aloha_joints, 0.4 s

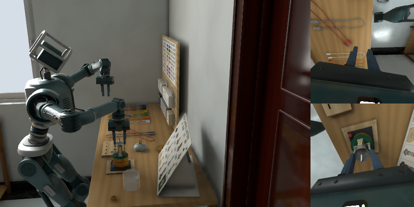R joints 93 61 -92 112 -88 90 -39, 422 -268 148, 0 0 -100, 100 0 0, 41. L joints 108 60 -81 123 112 -106 142, 340 231 281, 0 0 -100, -97 26 0, 27. Torso joints 369. Base. Camera 440 -1783 805, 11 95 -29, 99 -12 -1
[1.891, 1.047, -1.406, 2.153, 1.959, -1.846, 2.482, 0.24, 1.630, 1.060, -1.603, 1.952, -1.534, 1.576, -0.676, 0.37, 0.369, 0.000, 0.000, 0.000]

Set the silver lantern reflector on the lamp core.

[1.891, 1.047, -1.406, 2.152, 1.959, -1.846, 2.482, 0.24, 1.624, 1.061, -1.605, 1.953, -1.541, 1.569, -0.675, 0.46, 0.369, 0.000, 0.000, 0.000]
